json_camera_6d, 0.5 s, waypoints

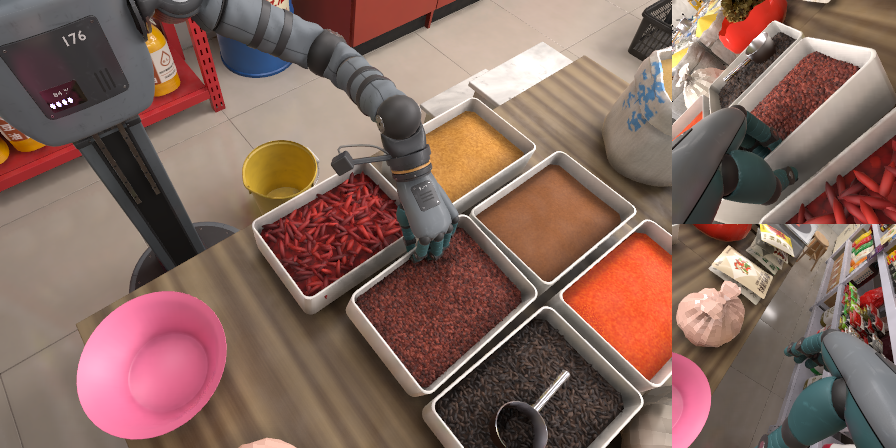R -329 145 351, -2 52 85, 59 70 -41, 96, tips 15 -12 123, 21 106 124, 4 106 125, -13 107 122, -28 104 102. L 128 44 708, 3 59 80, -45 -71 54, 0, tips 16 -42 123, 21 -56 125, 2 -52 125, -13 -51 122, -28 -52 110. Camera 695, 2 -52 -85
{"right": {"position": [-0.329, 0.145, 0.351], "rotation": [0.807, -0.495, 0.322, 0.590, 0.695, -0.410], "gripper": 0.096, "thumb": [0.015, -0.012, 0.123], "index": [0.021, 0.106, 0.124], "middle": [0.004, 0.106, 0.125], "ring": [-0.013, 0.107, 0.122], "little": [-0.028, 0.104, 0.102]}, "left": {"position": [0.128, 0.044, 0.708], "rotation": [-0.891, 0.379, -0.251, -0.454, -0.710, 0.539], "gripper": 0.000, "thumb": [0.016, -0.042, 0.123], "index": [0.021, -0.056, 0.125], "middle": [0.002, -0.052, 0.125], "ring": [-0.013, -0.051, 0.122], "little": [-0.028, -0.052, 0.110]}}

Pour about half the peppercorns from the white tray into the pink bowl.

{"right": {"position": [-0.328, 0.145, 0.351], "rotation": [0.807, -0.495, 0.322, 0.590, 0.695, -0.411], "gripper": 0.096, "thumb": [0.015, -0.012, 0.123], "index": [0.021, 0.106, 0.124], "middle": [0.004, 0.106, 0.125], "ring": [-0.013, 0.107, 0.122], "little": [-0.028, 0.104, 0.102]}, "left": {"position": [0.124, 0.015, 0.665], "rotation": [-0.916, 0.332, -0.225, -0.376, -0.514, 0.771], "gripper": 0.000, "thumb": [0.020, -0.081, 0.099], "index": [0.019, -0.030, 0.112], "middle": [0.005, -0.040, 0.118], "ring": [-0.011, -0.042, 0.118], "little": [-0.027, -0.050, 0.109]}}
